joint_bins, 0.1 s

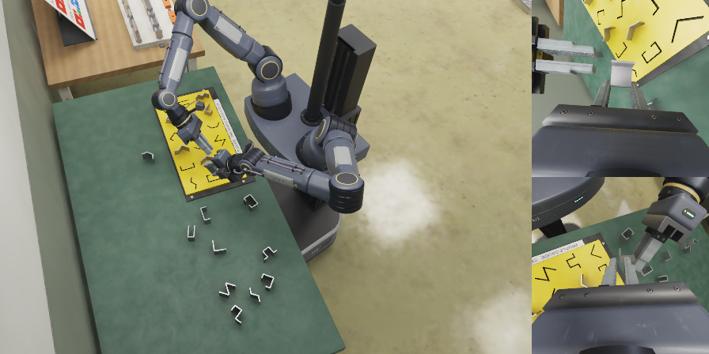R joints 17 38 32 98 6 62 -134, 416 -40 186, -30 64 -71, 62 69 36, 13. L joints 40 52 66 122 -78 28 -82, 439 13 150, 29 -64 -71, -30 64 -70, 33. Torso joints 580. Base. Camera 871 778 1457, -36 -41 -84, -80 60 6

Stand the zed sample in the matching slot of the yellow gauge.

127 129 128 129 128 126 128 30 128 128 128 128 128 128 128 0 128 128 128 128
